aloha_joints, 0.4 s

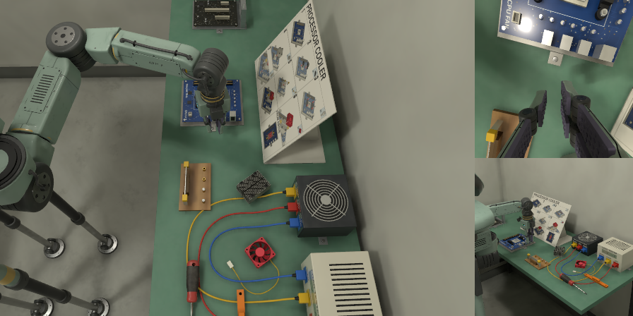R joints -82 100 84 103 -101 -94 54, 655 248 882, 0 1 -100, 97 24 1, 18. Torso joints 612. Camera 668 -338 1745, 5 48 -87, 100 -4 3
[-1.438, 1.744, 1.459, 1.802, -1.754, -1.638, 0.944, 0.15, 0.612]

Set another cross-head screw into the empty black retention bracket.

[-1.360, 1.747, 1.442, 2.037, -1.783, -1.609, 0.799, 0.15, 0.611]
